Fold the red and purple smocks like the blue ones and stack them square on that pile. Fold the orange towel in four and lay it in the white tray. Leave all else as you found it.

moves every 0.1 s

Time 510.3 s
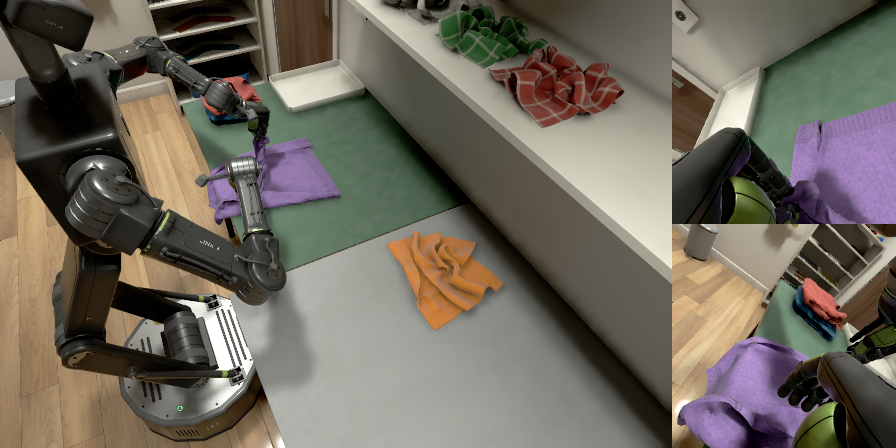C549 R431725479495599514469485594051t515514624i521580625m504579625r487580621l473582609e460691378 L443718532503600504436505423000t514466623i517452625m504455625r487453622l472451609e364666557

R531497485502515500500
R533497485502514500500
R533497487502514500500
R533498489502515500500e500495482
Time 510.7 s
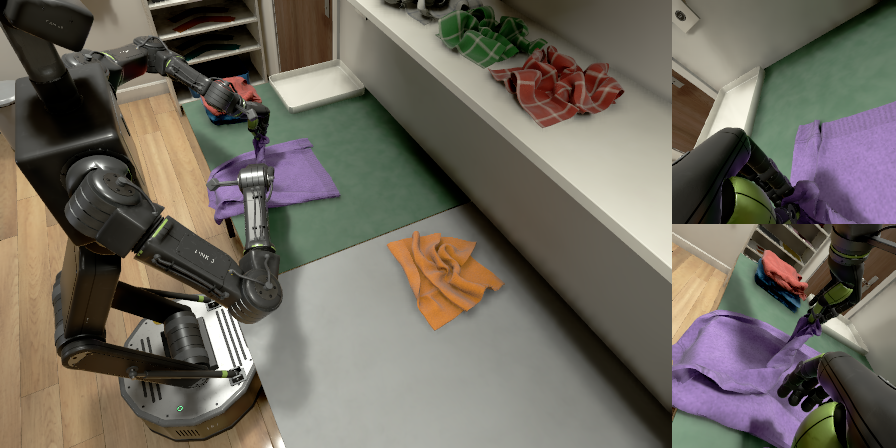C549 R446724473498598518491482598051t515514624i521580625m504579625r487580621l473582609e459690367 L443718532503600504436505423000t514466623i517452625m504455625r487453622l472451609e364666557

R533499493502515500500e499497487
R532499496502515500500
R529499501501515500500
R526499505501514499500
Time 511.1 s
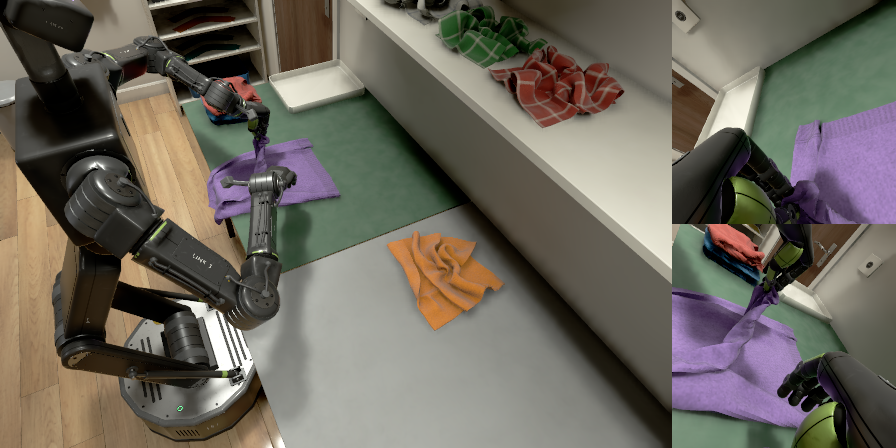C549 R460724473502598520514480597051t515514624i521580625m504579625r487580621l473582609e458690363 L443718532503600504436505423000t514466623i517452625m504455625r487453622l472451609e364666557

R525499509502514499500
R526500511501515499500
R526501512501515499500
R526502513501514499500
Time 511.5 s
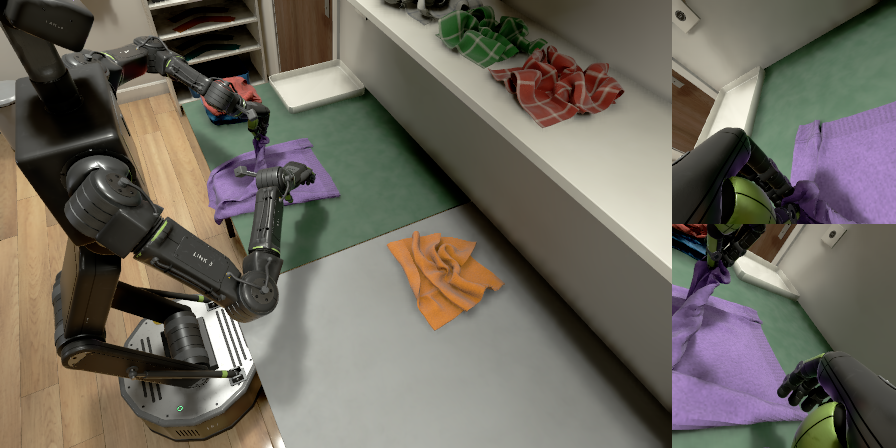C549 R472725478508598521535478591051t515514624i521580625m504579625r487580621l473582609e456694369 L443718532503600504436505423000t514466623i517452625m504455625r487453622l472451609e364666557

R527503514501514499500
R529503515502515499500
R529504516501515499500
R530504517501515498500
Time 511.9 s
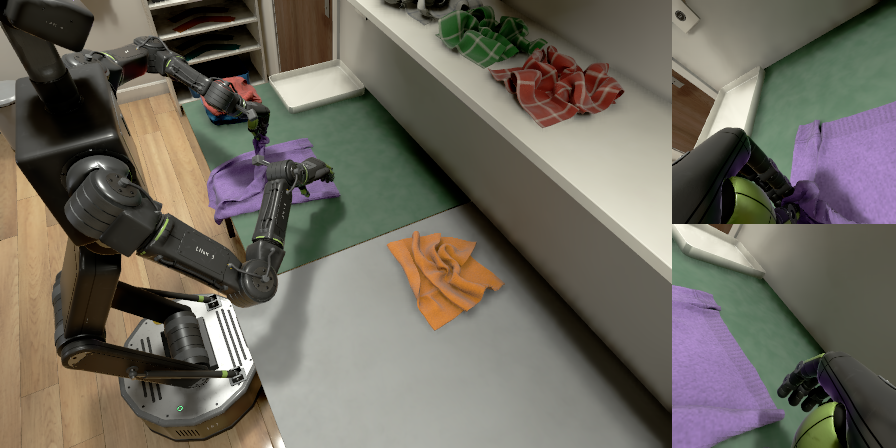C549 R486727486513597520554476581051t515514624i521580625m504579625r487580621l473582609e455697379 L443718532503600504436505423000t514466623i517452625m504455625r487453622l472451609e364666557

R531505519501515498500
R530506519501514499500
R527505518501513499500e500497531
R524503517501511498500
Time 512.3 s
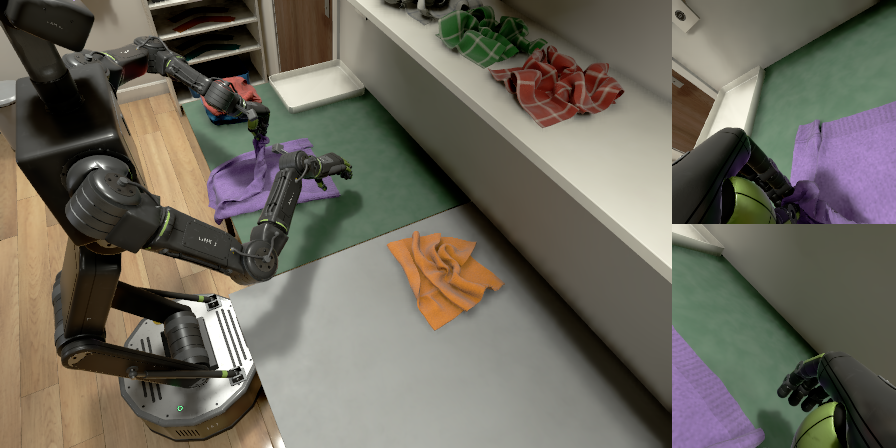C549 R499730494518597518569475567051t515514624i521580625m504579625r487580621l473582609e454698393 L443718532503600504436505423000t514466623i517452625m504455625r487453622l472451609e364666557

R518502513501508498500
R512501509501506499500
R506500504
R501499501500501500500
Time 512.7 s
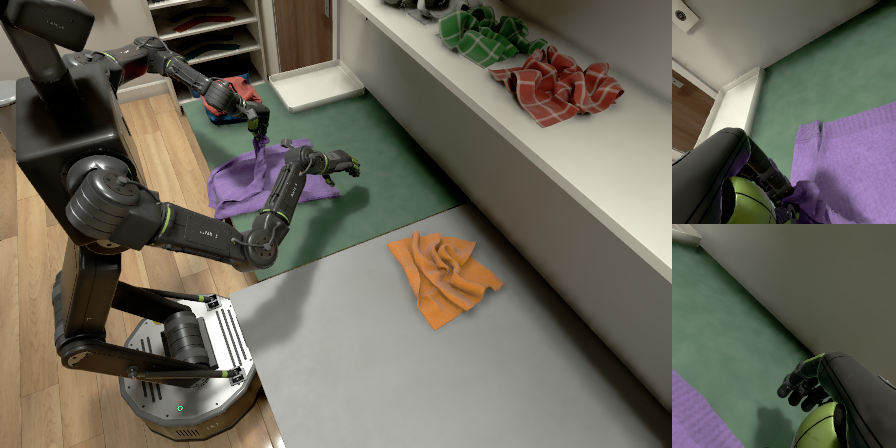C549 R504731498520597517574474562051t515514624i521580625m504579625r487580621l473582609e453696400 L443718532503600504436505423000t514466623i517452625m504455625r487453622l472451609e364666557

hold
hold
R499503498
R498508498
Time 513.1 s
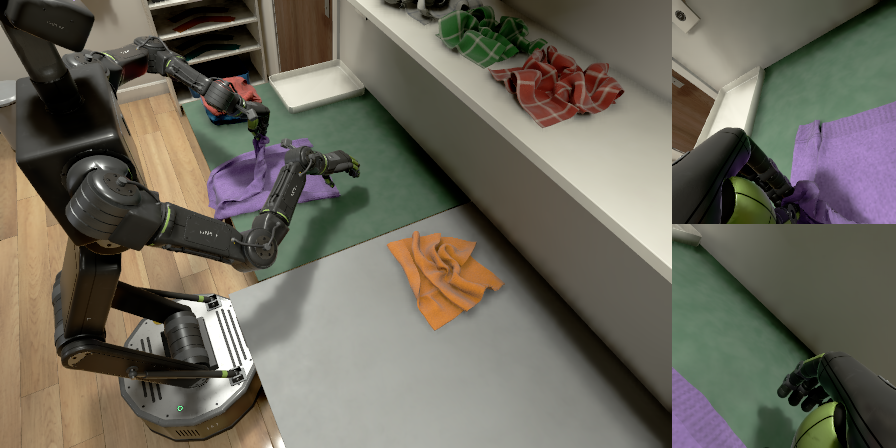C549 R503732498520597517574474562051t515514624i521580625m504579625r487580621l473582609e453697401 L443718532503600504436505423000t514466623i517452625m504455625r487453622l472451609e364666557

R497513498
R497516498
R498516499
R498514500
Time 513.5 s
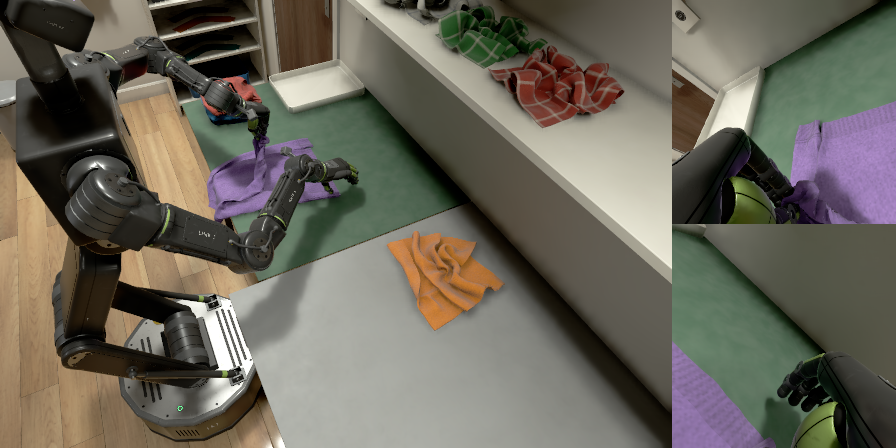C549 R503739498520597517574474562051t515514624i521580625m504579625r487580621l473582609e451699401 L443718532503600504436505423000t514466623i517452625m504455625r487453622l472451609e364666557

R498510501
R499506501
R499502499
hold
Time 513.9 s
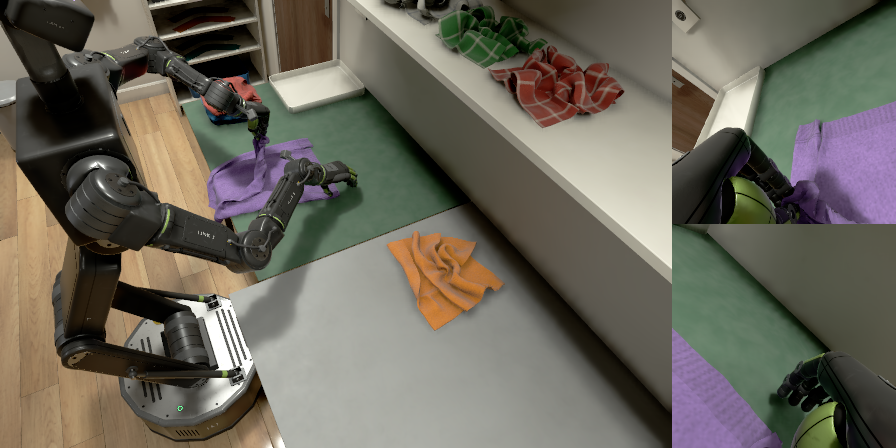C549 R502742498520597517574474562050t515514624i521580625m504579625r487580621l473582609e449699402 L443718532503600504436505423000t514466623i517452625m504455625r487453622l472451609e364666557

R500499498
hold
Rt499500500
hold
hold
R500498499
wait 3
R499499502
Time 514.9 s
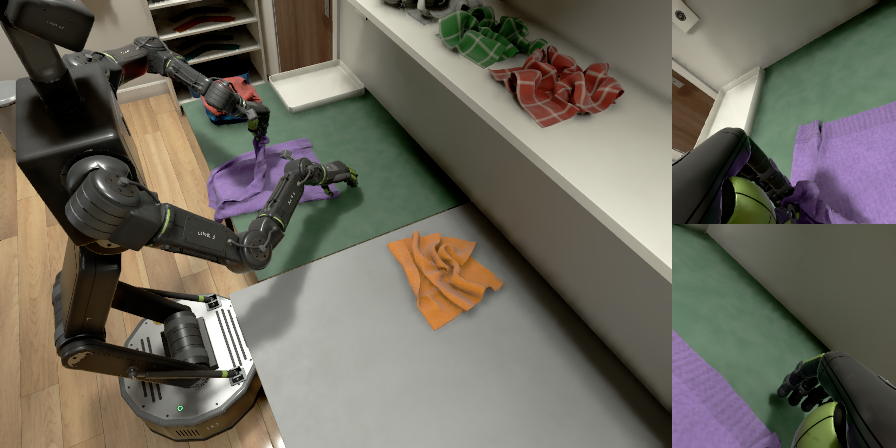C549 R502742498520597517574474562050t515514624i521580625m504579625r487580621l473582609e450699402 L443718532503600504436505423000t514466623i517452625m504455625r487453622l472451609e364666557

R497499505
R496499509
R495498511
R494498512t501500500
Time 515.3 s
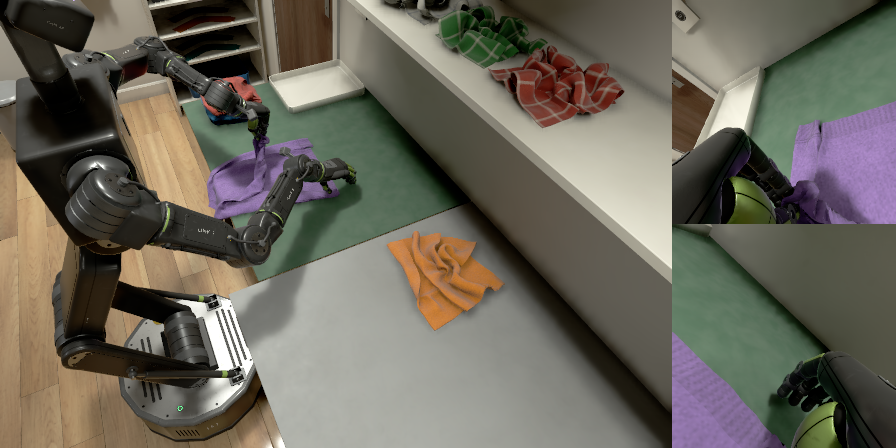C549 R501742502520597517574474562050t514514624i521580625m504579625r487580621l473582609e449699406 L443718532503600504436505423000t514466623i517452625m504455625r487453622l472451609e364666557

R494499512
R495499512
R495498512
R495498511e501493512
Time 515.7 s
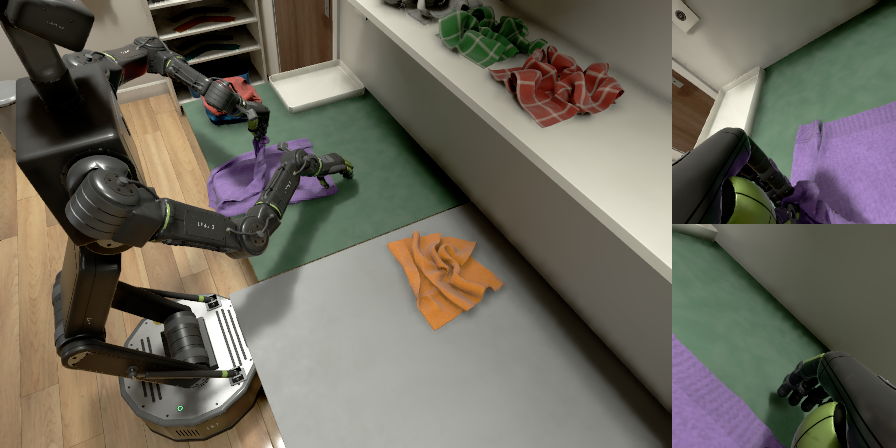C549 R499742508519597517574474562050t515514624i521580625m504579625r487580621l473582609e447698411 L443718532503600504436505423000t514466623i517452625m504455625r487453622l472451609e364666557

R495498509e503492510
R497499506e503493507
R498499504e503494506
hold
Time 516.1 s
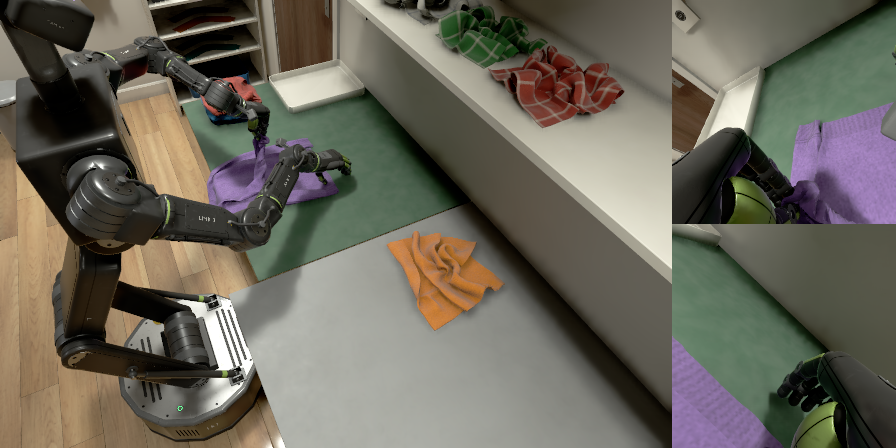C549 R498742512520597517574474562050t515514624i521580625m504579625r487580621l473582609e448695414 L443718532503600504436505423000t514466623i517452625m504455625r487453622l472451609e364666557

hold
R499499499
hold
R499497498
R500491496
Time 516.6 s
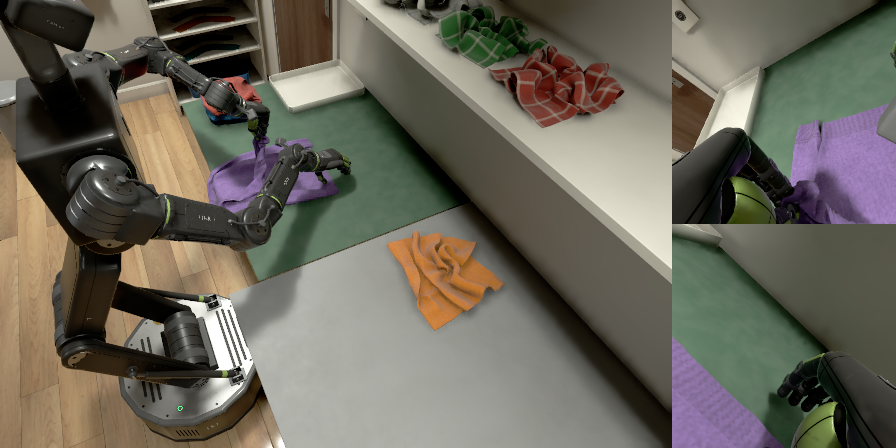C549 R497741512520597517574474562050t515514624i521580625m504579625r487580621l473582609e449695414 L443718532503600504436505423000t514466623i517452625m504455625r487453622l472451609e364666557

R500484494499500501500 L500499499
R500475492498500502500 L501499498500501500500
R501470488498500502500 L503499498
R501473484498500502500 L504498498500502500500
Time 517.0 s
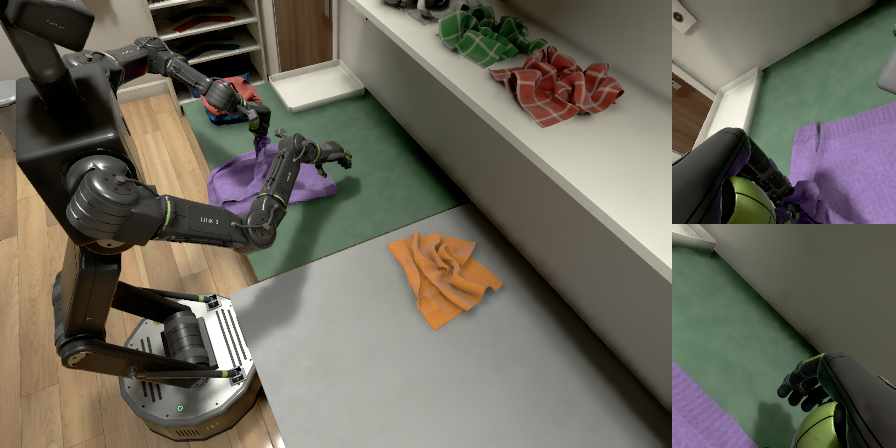C549 R498731508517597514575478563050t515514624i521580625m504579625r487580621l473582609e452693411 L444718532503600504435505424000t514466623i517452625m504455625r487453622l472451609e364667557

R500479481498500503500 L504498497500502500500
R500483477498499503500 L506500496500502500500
R500485473498499502500e511497477 L509501495500504500500
R500487468498498502500 L511501494500505500500
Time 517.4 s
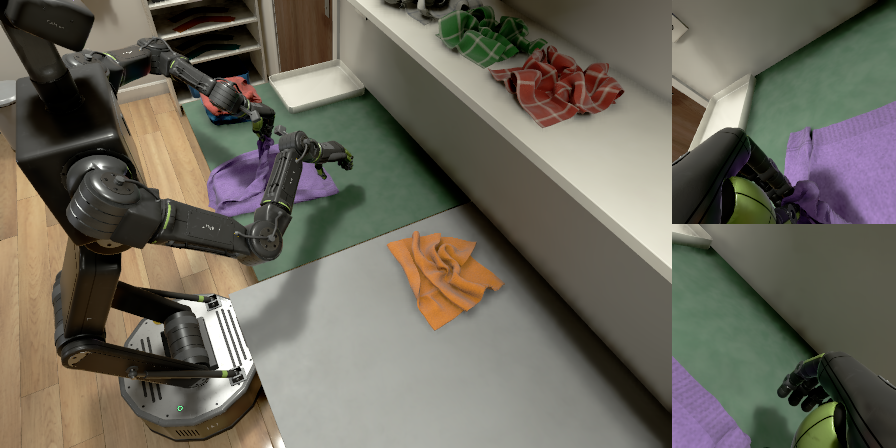C549 R498724497514598512575482564050t515514624i521580625m504579625r487580621l473582609e456693402 L447719530503600503431505428000t514466623i517452625m504455625r487453622l472451609e366667556

R499488465498498503500 L512502493500505500500e511499498
R498490463498498503500 L514503492500506500500
R497491463498498502500 L516503491500506500500
R497491465498497502500 L516504489499507500500
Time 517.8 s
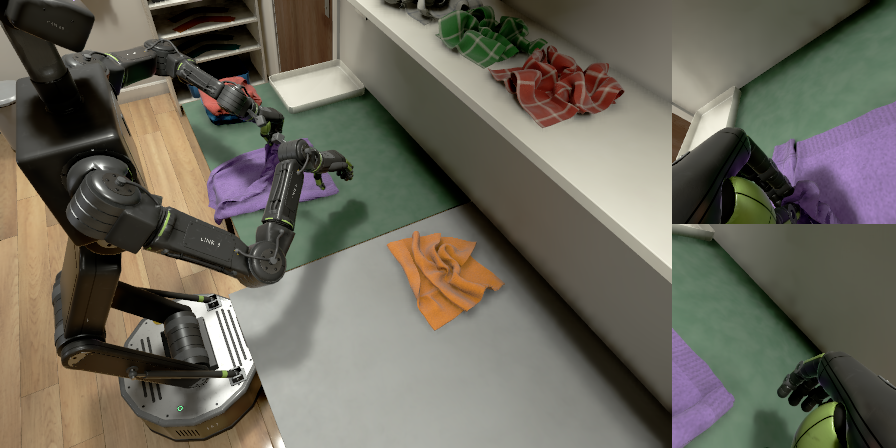C549 R497720481510599509573486567050t515514624i521580625m504579625r487580621l473582609e459693388 L454720527503600503425504434000t514466623i517452625m504455625r487453622l472451609e371667555

R496491467498497502500 L516504490500507500500
R494491470499497502500 L517504490500507500500
R493492473499497502500 L518505488500508500500
R491491476498497502500 L519505486500508500500
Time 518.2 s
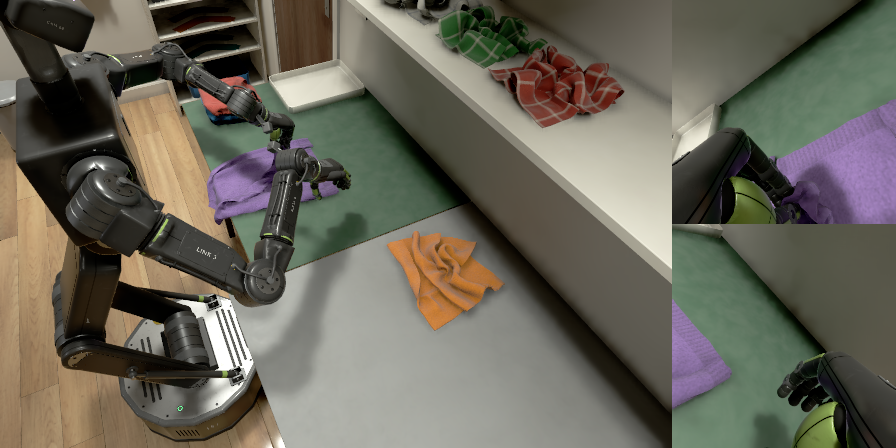C549 R494716469508599508570489571050t515514624i521580625m504579625r487580621l473582609e460692376 L462723522502600502418503444000t514466623i517452625m504455625r487453622l472451609e377669553

R489491478498497501500 L522506484499509500500
R488491480499497501500 L524507482499510500500
R487492481499496502500 L526509480500511500500e523503488
R488492483499496501500 L525511478500511500500e523503487
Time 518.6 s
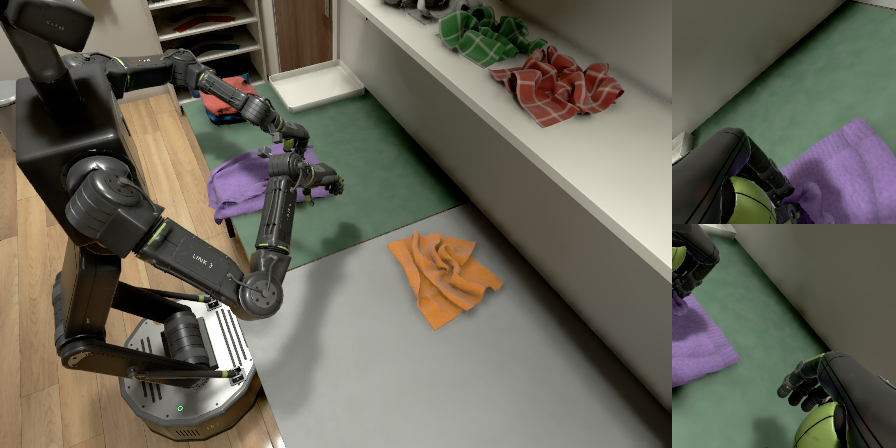C549 R489713460505600506566492575050t515514624i521580625m504579625r487580621l473582609e459690367 L473727514502600501410502457000t514466623i517452625m504455625r487453622l472451609e386671548

R490493486499497501500 L523512479500510500500
R492496491499498501500 L518514481500509500500
R496498496 L514517484499508499500
L509520488499507499500
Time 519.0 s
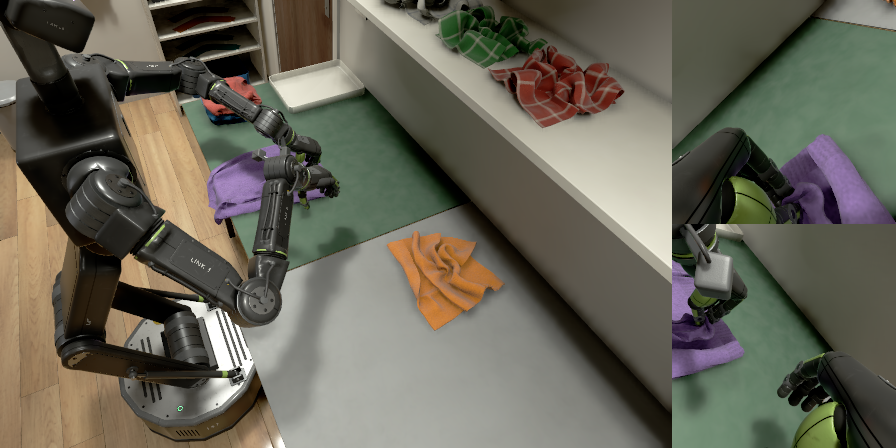C549 R487712457505600506564493576050t515514624i521580625m504579625r487580621l473582609e459689363 L481735506502600500405502470000t514466623i517452625m504455625r487453622l472451609e393674542

L506520491500505500500
L504516493500503500500
L501511495500502499500
L499506497
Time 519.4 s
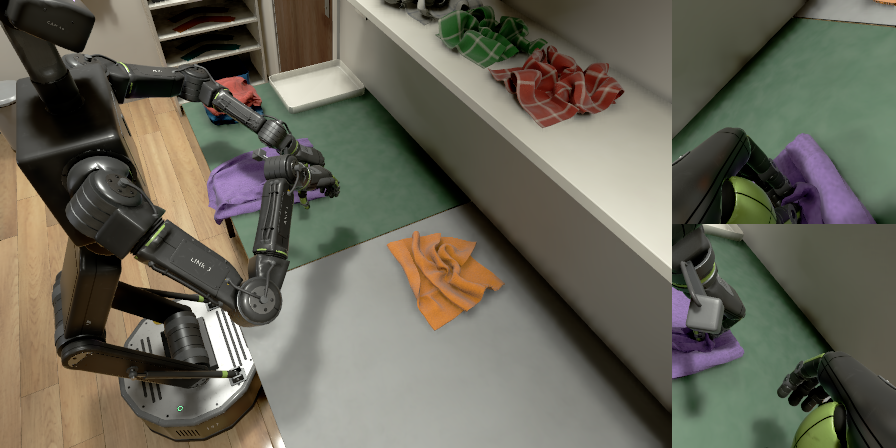C549 R487712457505600505564493576050t515514624i521580625m504579625r487580621l473582609e459689363 L483742503502600500403502474000t514466623i517452625m504455625r487453622l472451609e395678539

hold
R498499500
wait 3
L499499501
R498499500
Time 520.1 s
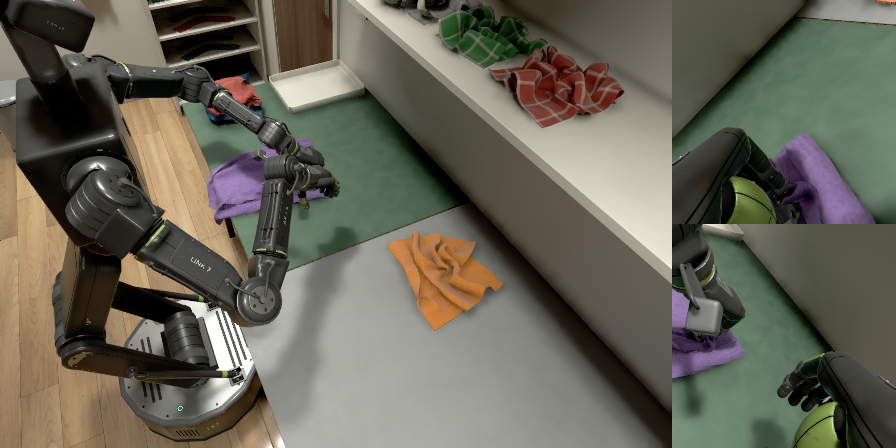C549 R486712457505600505564493576050t515514624i521580625m504579625r487580621l473582609e459689363 L483742504502600500403502474000t514466623i517452625m504455625r487453622l472451609e395678539

L499499501
hold
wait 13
L500500500t503479493i502513495m501504498r500498500l500499500
L500501500t502493498i503500500m500490501r500491501l496489502
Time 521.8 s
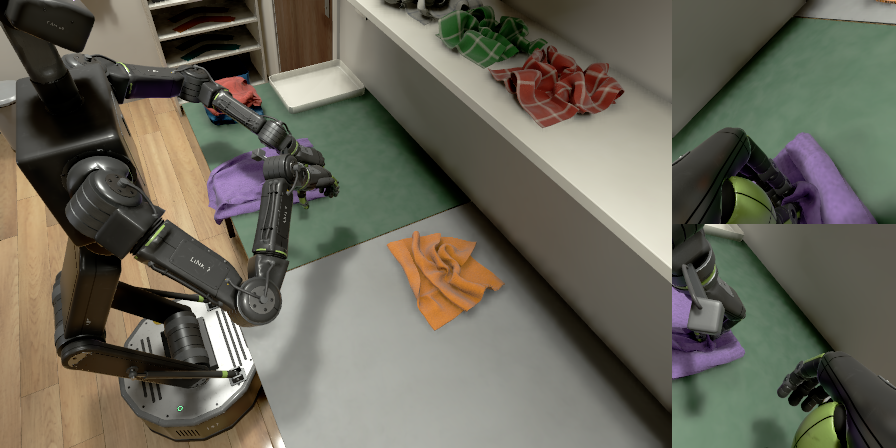C549 R486712457505600505564493576050t515514624i521580625m504579625r487580621l473582609e459689363 L483742504502600500403502474000t514466623i518451625m505454625r487452622l472450609e395678539

L501502500t501512501i502479502m499470503r499474502l498475502
L501501500t501521501i502472501m499468502r499467501l500470500
L501500500t500525501i501471499m500480499r501477499l503479498
L501500500t500519500m500489498r501489498
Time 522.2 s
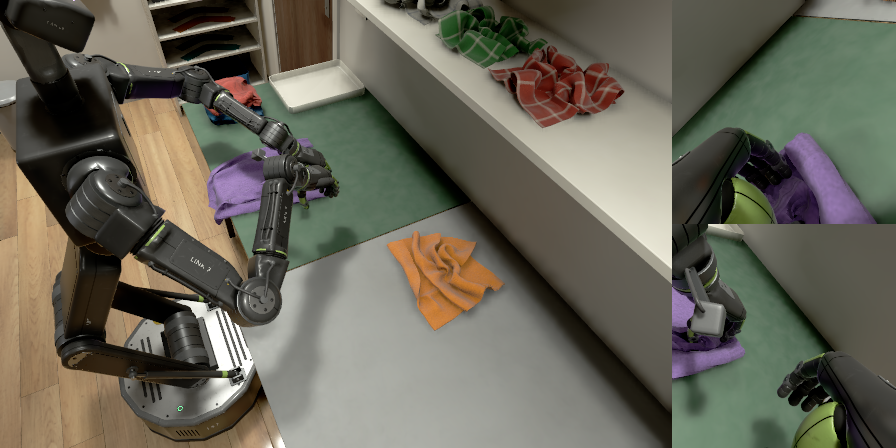C549 R486712457505600505564493576050t515514624i521580625m504579625r487580621l473582609e459689363 L484743504502600500403502474048t515487624i521422626m504424626r487420623l471419610e395679538

L501499500t500506500r501497498l502495499
L501499500t500499500i500498500r500498499
L501499500
L502499500
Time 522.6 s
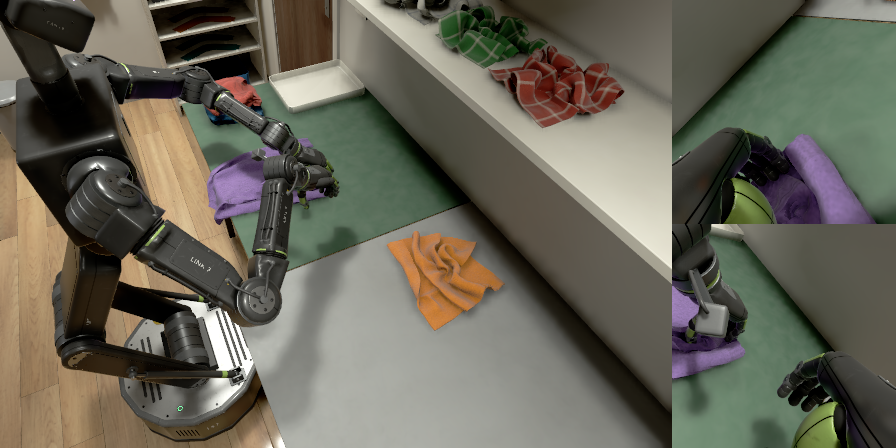C549 R486712457505600505564493576050t515514624i521580625m504579625r487580621l473582609e459689363 L485743504502600500403502474055t515489624i521418625m504419626r487418621l473416609e396679538

L502498500t500499500
L502498500
L501499501
L501499501
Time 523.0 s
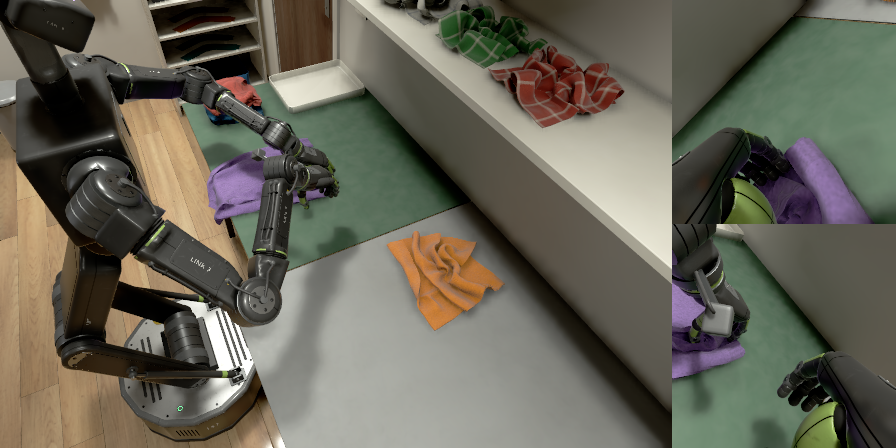C549 R486712457505600505564493576050t515514624i521580625m504579625r487580621l473582609e459689363 L486743504502600500403502474054t515488624i521418625m504419626r487418621l473416609e396679537

L502499501
L503498501e505496499
Re502497499 L502498501
L502499500
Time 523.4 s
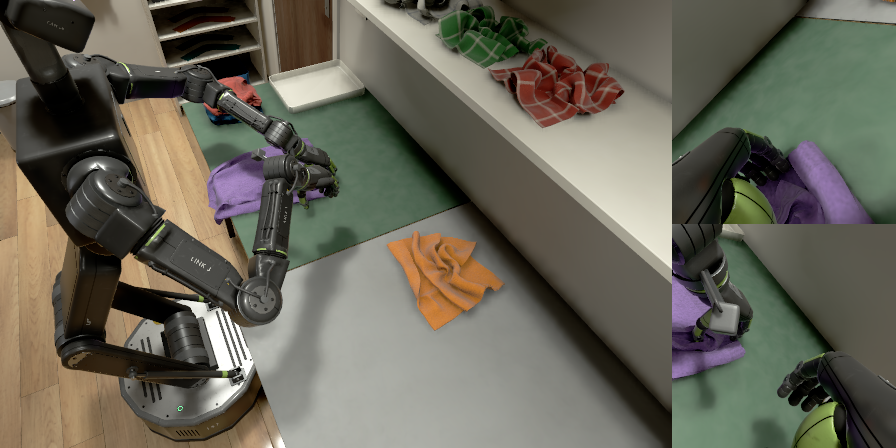C549 R486712457504600505564493576050t515514624i521580625m504579625r487580621l473582609e459688363 L488743505502600500403502474055t515488624i521418625m504419626r487418621l473416609e398677537

L502499500
L502499500
hold
L500499500
hold
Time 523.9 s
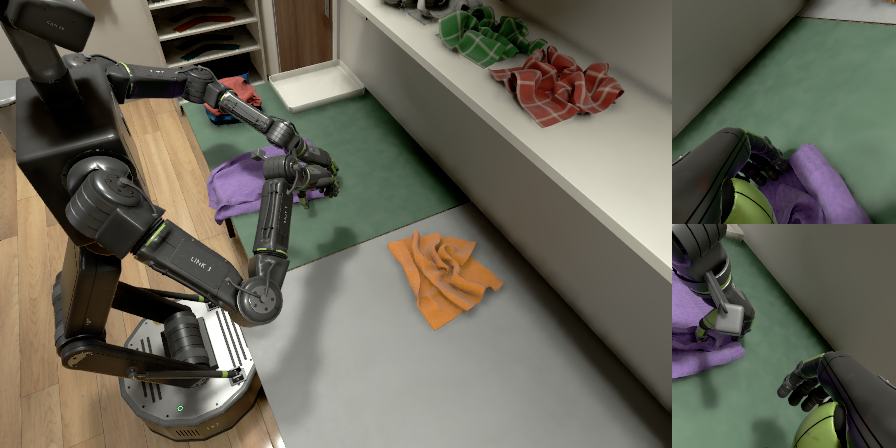C549 R486712457504600505564493576050t515514624i521580625m504579625r487580621l473582609e460688363 L489743505502600500403502474055t515488624i521418625m504419626r487418621l473416609e398677536

hold
hold
L498489500
L498479501
L498471503501500499500
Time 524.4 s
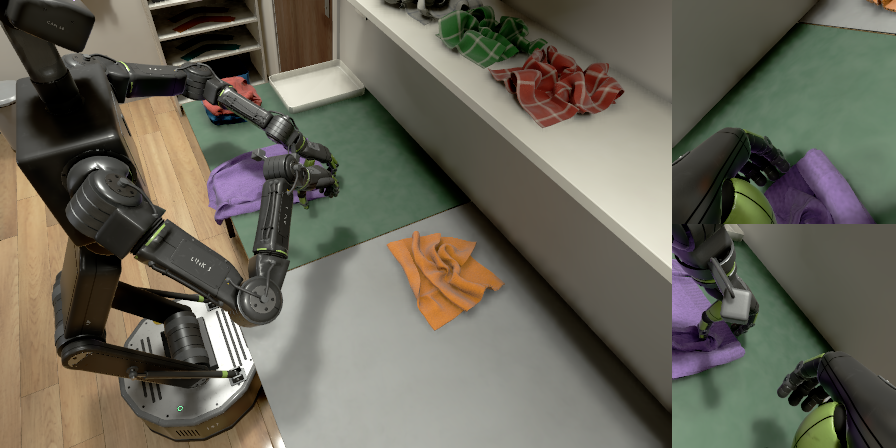C549 R486712457504600505564493576050t515514624i521580625m504579625r487580621l473582609e460688363 L488737505502600501403502474054t515488624i521418625m504419626r487418621l473416609e398676538

L496468505501500498500
L492469507
L489472509500500499500
L484475512e487485516
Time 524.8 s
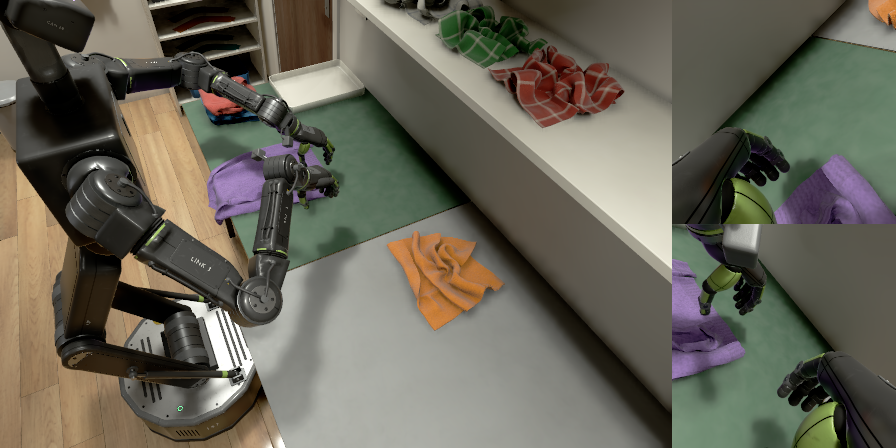C549 R486712457504600505564493576050t515514624i521580625m504579625r487580621l473582609e460688363 L485724509505600501403505474054t515488624i521418625m504419626r487418621l473416609e395671543

L479476515500501499500
L473478517
L468480519
L463483522500501499500
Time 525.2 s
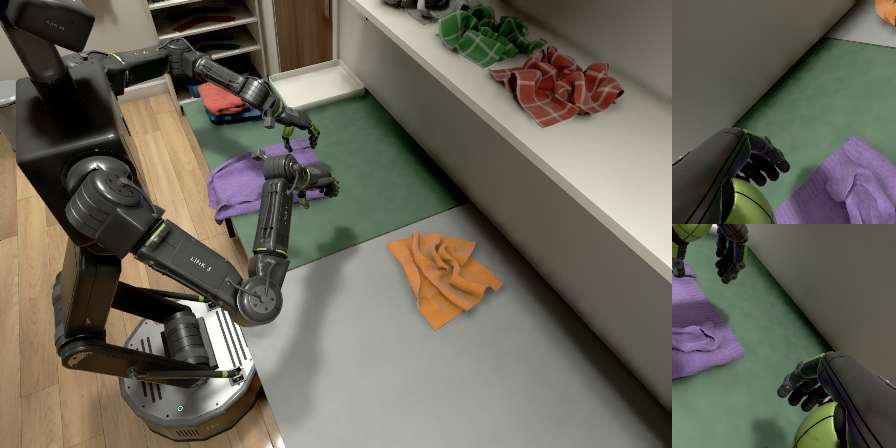C549 R486712457504600505564493576050t515514624i521580625m504579625r487580621l473582609e460688363 L473715517506600502403507475054t515488624i521418625m504419626r487418621l473416609e383665552

L460486524
L461490524500501500500
L465493521
L472496516500501501500
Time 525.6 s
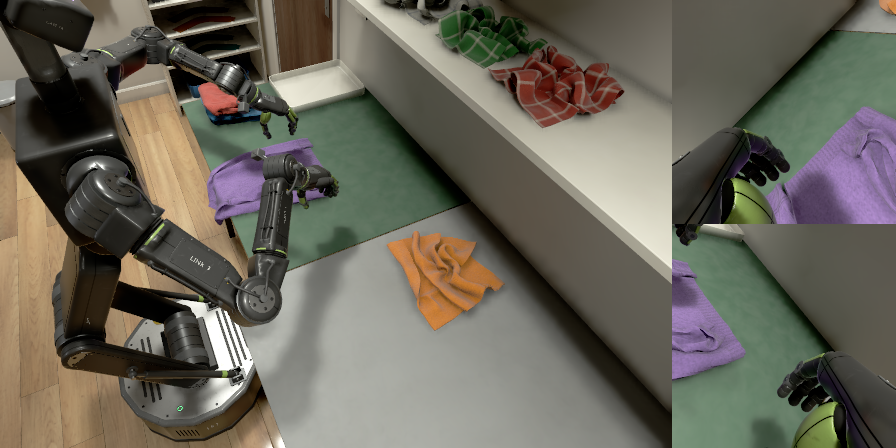C549 R486712457505600505564493576050t515514624i521580625m504579625r487580621l473582609e460688363 L456712527507600502403508477054t515488624i521418625m504419626r487418621l473416609e364660559

L479498511
L489499505
hold
L500499500
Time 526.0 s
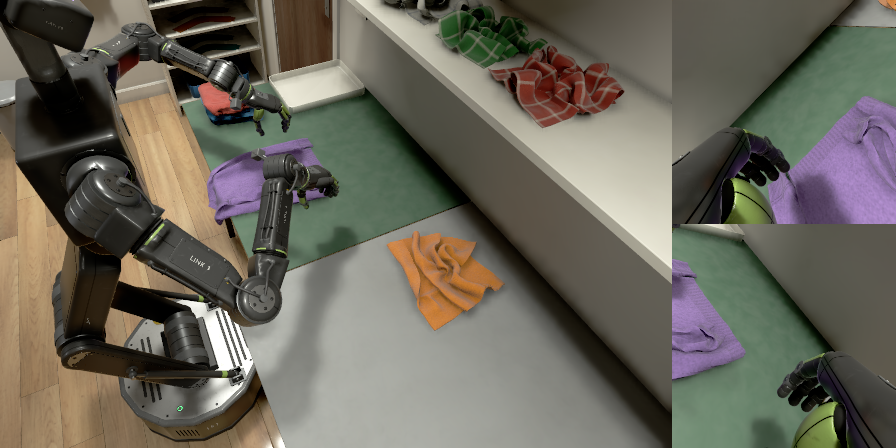C549 R486712457505600505564493576050t515514624i521580625m504579625r487580621l473582609e460688363 L452712530507600502403507477054t515488624i521418625m504419626r487418621l473416609e358658560

L500499500500500500500
hold
B500501500
B500507500
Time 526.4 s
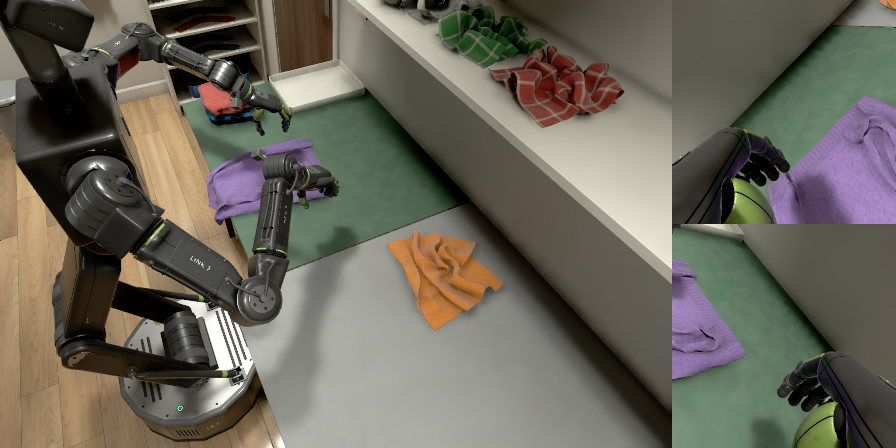C549 R486712457505600506564493576050t515514624i521580625m504579625r487580621l473582609e460688363 L452712530507600502403507477054t515488624i521418625m504419626r487418621l473416609e358658560

L499499499 B500520500
B500533500
B500543500
B500549500
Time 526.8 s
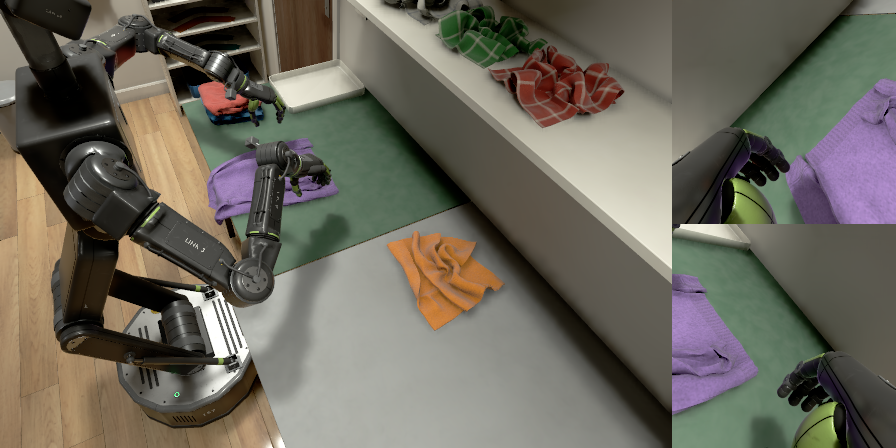C549 R479712471504600506564493576050t515514624i521580625m504579625r487580621l473582609e454688375 L446712544506600502403507477054t515488624i521418625m504419626r487418621l473416609e352658572

B500550500
B500547499
B500539499
B500528500
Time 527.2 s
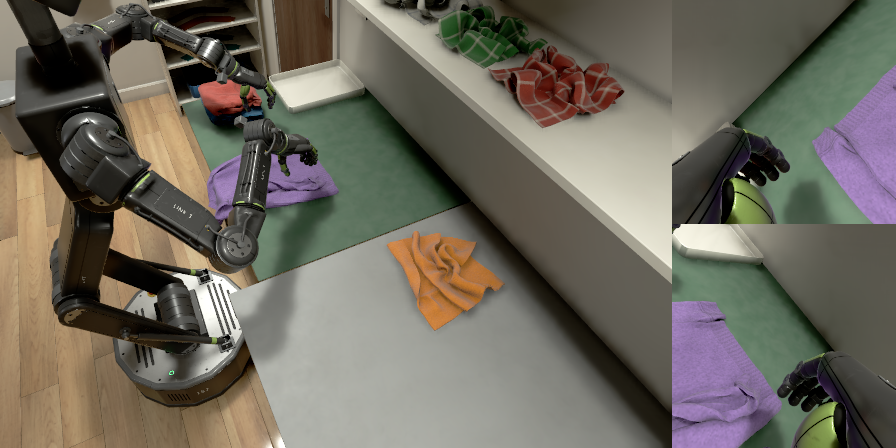C549 R471711490505600505565493576050t515514624i521580625m504579625r487580621l473582609e445688393 L438712562507600501403507477054t515488624i521418625m504419626r487418621l473416609e344658590

B500514500
hold
hold
hold
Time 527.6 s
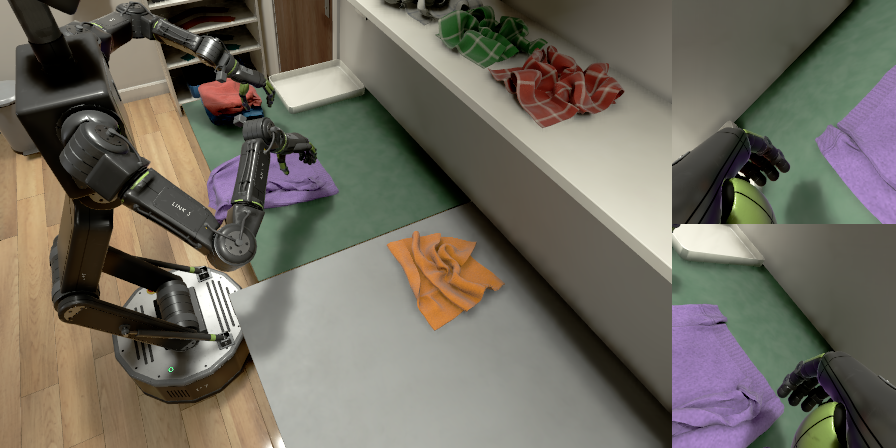C549 R471712490504600506565493576050t515514624i521580625m504579625r487580621l473582609e444688395 L438711562507600502403507478054t515488624i521418625m504419626r487418621l473416609e343658594

hold
hold
hold
hold
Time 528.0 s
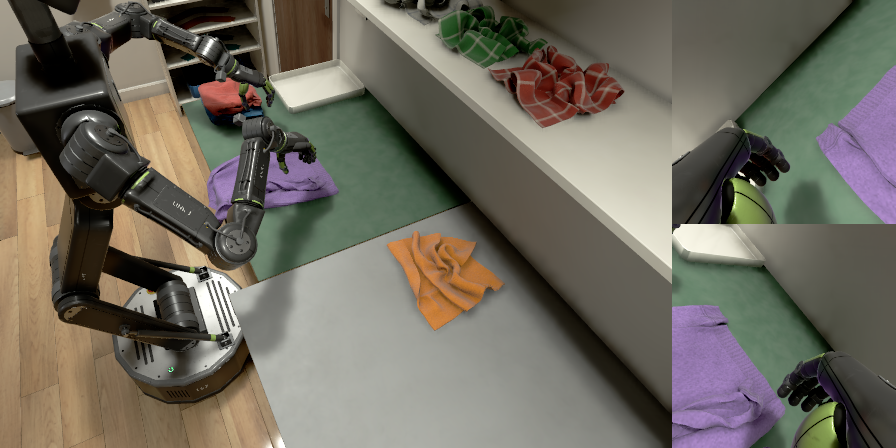C549 R470712491505600505565493576050t515514624i521580625m504579625r487580621l473582609e444688396 L437712564507600502403507477054t515488624i521418625m504419626r487418621l473416609e342658594

hold
hold
L500499498
L501499497 B499502500
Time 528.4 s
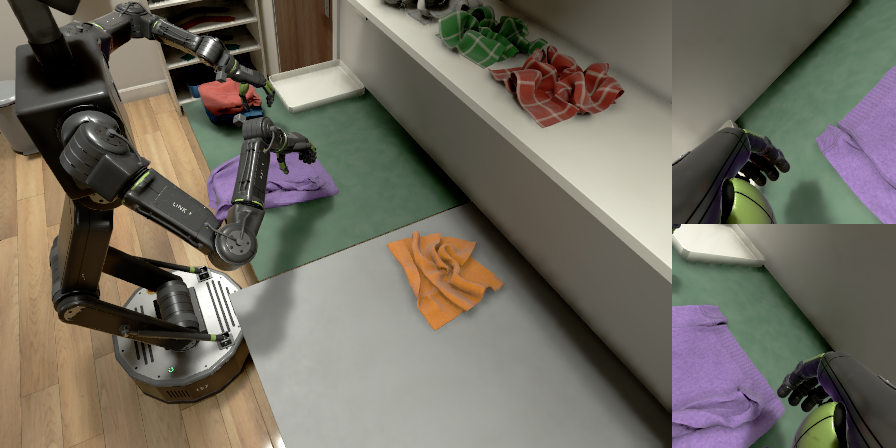C549 R471712491505600505565493576050t515514624i521580625m504579625r487580621l473582609e444688396 L437712563507600502403507477054t515488624i521418625m504419626r487418621l473416609e342658594

L502499495 B499505500
L503499494 B499507500
L505499493 B498509500
L506499491 B497511500
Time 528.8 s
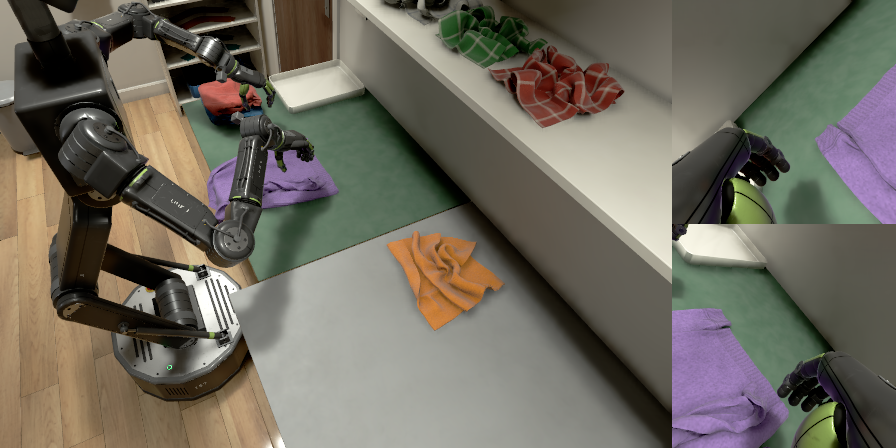C549 R468712493504600505565493576050t515514624i521580625m504579625r487580621l473582609e442688399 L437712563507600502403507477054t515488624i521418625m504419626r487418621l473416609e344659595

L506498490 B497512501
L507498489 B497513501
L509499488 B497514500
L509499487 B497515500
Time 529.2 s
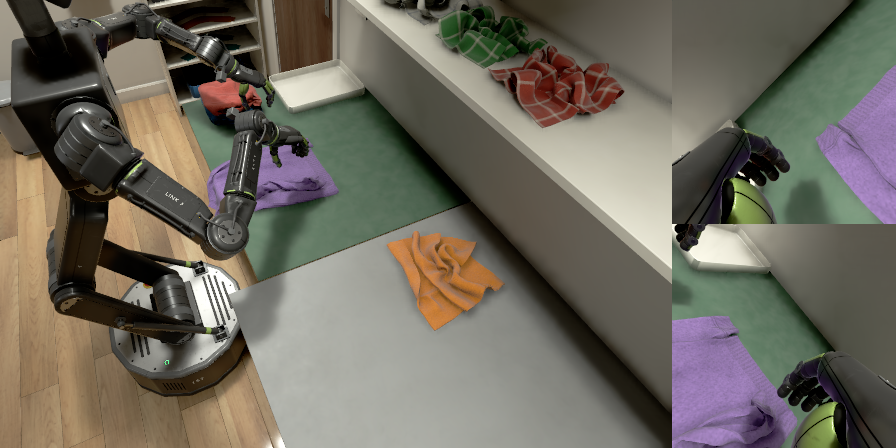C549 R465712498505600505565493576050t515514624i521580625m504579625r487580621l473582609e439688403 L437712563507600502403507477054t515488624i521418625m504419626r487418621l473416609e345661599

L509499487 B497515500
L508499488 B497515500
L508499488 B497514500
L508499488 B497513501
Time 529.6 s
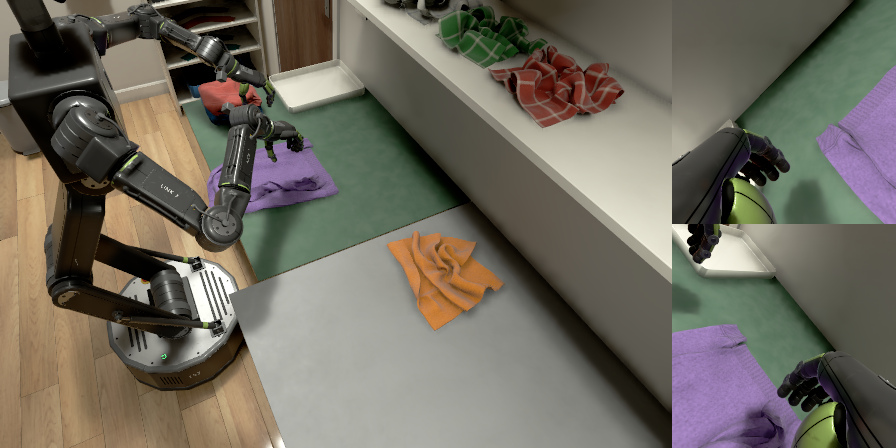C549 R461712504505600505564493576050t515514624i521580625m504579625r487580621l473582609e435688409 L437712564507600502403507477054t515488624i521418625m504419626r487418621l473416609e347663602

L507499489 B497512500
L506498490 B498511500
L505498492 B498509500
L504499494 B498507500
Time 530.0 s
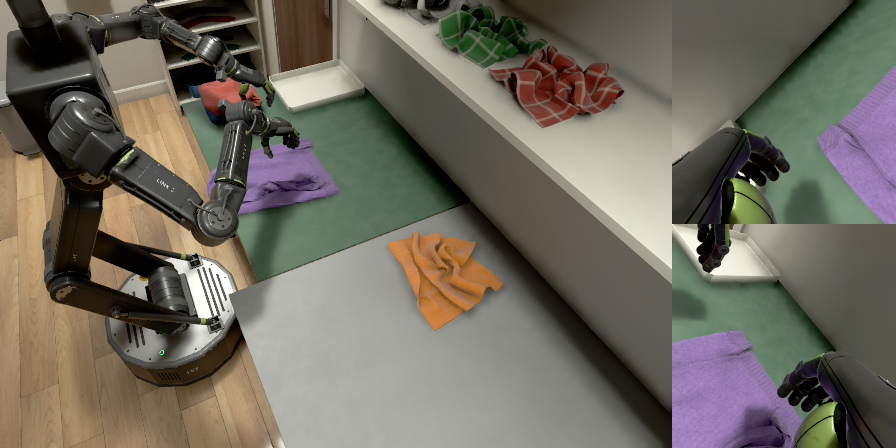C549 R458712508505600505564493576050t515514624i521580625m504579625r487580621l473582609e432688413 L437712564507600502403507477054t515488624i521418625m504419626r487418621l473416609e349664604

L502499495 B499504500
hold
hold
R500500500t500499500i500501500m500501500r500501500l500501500 L499499497t500501500i500499500m500499500r500499500
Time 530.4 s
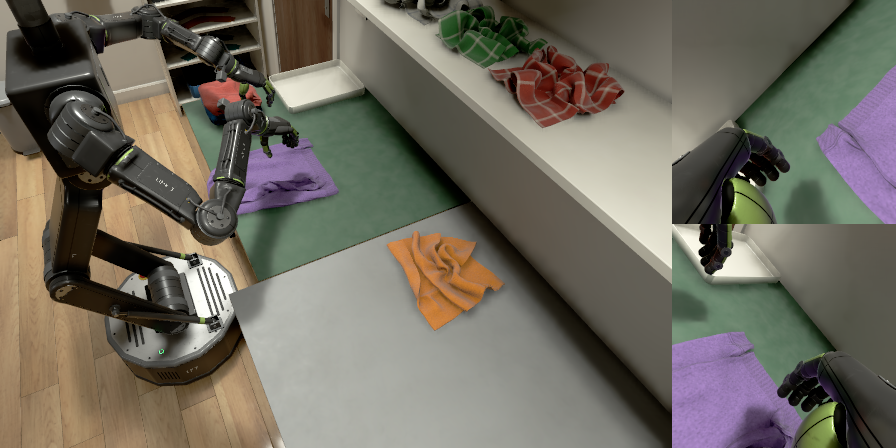C549 R457712508505600505564493576050t515514624i521580625m504579625r487580621l473582609e431688414 L437712563507600502403507477054t515488624i521418625m504419626r487418621l473416609e349665605

R502501509500501500500t500496500i500504500m500504500r500504500l500504500 L493500493
R504503520499502500500 L485502488
R507507531499504501500 L477504482500501499500
R509510538499505501500 L472506476500502499500
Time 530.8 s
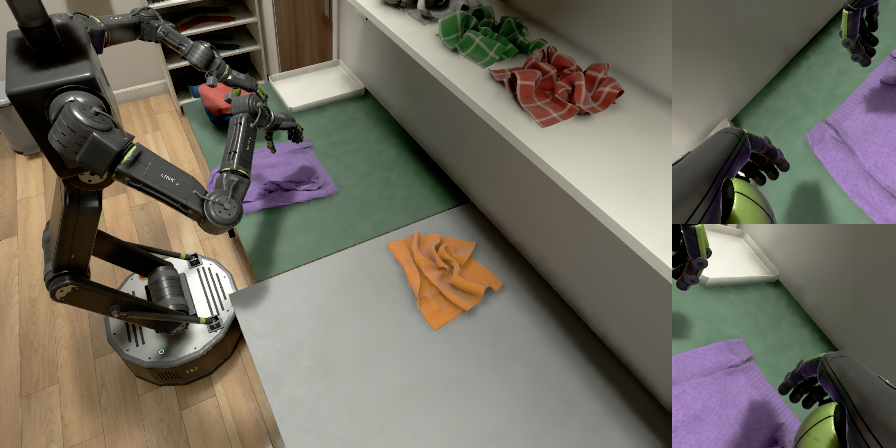C549 R460715518503600504568495573058t515511624i521583625m504583625r487584621l473586609e432690423 L430713557508600502403508478056t515489624i521418625m504418626r487417621l473416609e347667605

R509511540499505501500 L470509473501502500500
R508512538499505500500 L471510472501502500500
R507513534500505500500 L472510471500502499500e499511496
R505514532500505500500 L473511470500502499500
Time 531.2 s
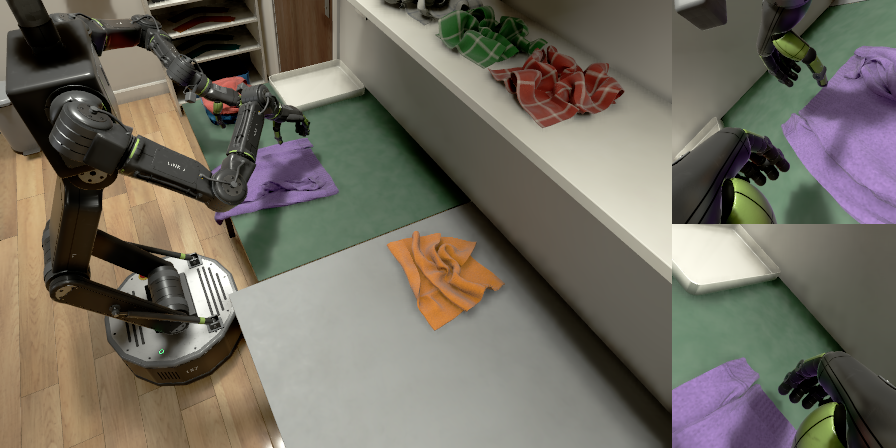C549 R464721535502600502573497568058t515510624i521583625m504583625r487584621l473586609e432691441 L418718545509600502402509481056t515489624i521418625m504418626r487417621l473416609e345672603

R504515530500504500500 L474513470500503500500
R503516529500504500500 L474514470500503500500
R502517527500504500500 L475516469500502500500
R502517525501504500500 L476518468500502500500
